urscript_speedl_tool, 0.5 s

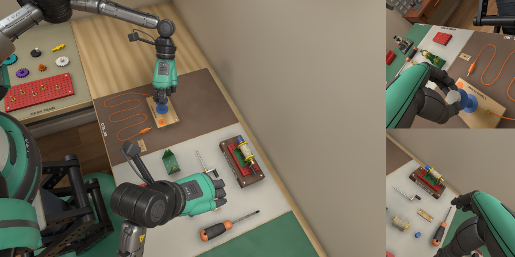R 31 556 140, 0 100 0, 89 0 45, 96, tips 15 -12 123, 21 106 124, 4 106 125, -13 107 122, -28 104 102. L -70 686 521, 0 100 1, 5 -1 100, 19, tips 16 -30 124, 24 -64 126, 5 -64 125, -10 -42 56, -22 -42 51. Base. Camera 785, 5 87 50, 100 -6 0

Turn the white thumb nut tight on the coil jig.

speedl(in_tool([0.000, 0.000, 0.000, 0.00, 0.00, 0.00]), a=5) # right
rq_move(0) # right
set_thumb([0.000, 0.000, 0.000]) # right
set_index([0.000, 0.000, 0.000]) # right
set_middle([0.000, 0.000, 0.000]) # right
set_ring([0.000, 0.000, 0.000]) # right
set_little([0.000, 0.000, 0.000]) # right
speedl(in_tool([-0.004, -0.001, -0.002, 0.01, -0.01, 2.10]), a=5) # left
rq_move(241) # left
set_thumb([0.002, 0.035, 0.012]) # left
set_index([0.004, -0.021, 0.007]) # left
set_middle([0.000, -0.018, 0.008]) # left
set_ring([0.000, 0.000, 0.000]) # left
set_little([0.000, 0.000, 0.000]) # left
set_base([0.000, 0.000, 0.000])
